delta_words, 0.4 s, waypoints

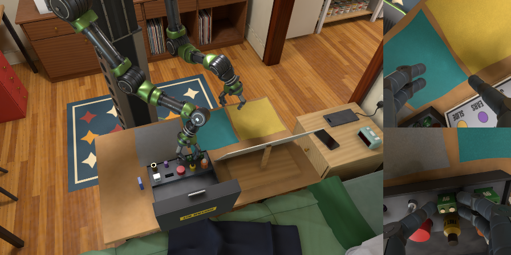R -54 1146 757, 5 98 -18, 97 -1 23, 29, tips 0 -23 146, 12 22 147, -12 23 147. L 159 1036 983, 0 100 0, 90 0 -43, 59, tips 0 39 146, 12 -38 147, -12 -37 146. Base. Camera 1198, -3 77 63, 100 4 0

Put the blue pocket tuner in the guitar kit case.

R left 8 up 37 near 5 ccw 3 close 1t500500500i500500500m500499500 L right 0 tipaway 0 open 1t500500500i500500500m500500500
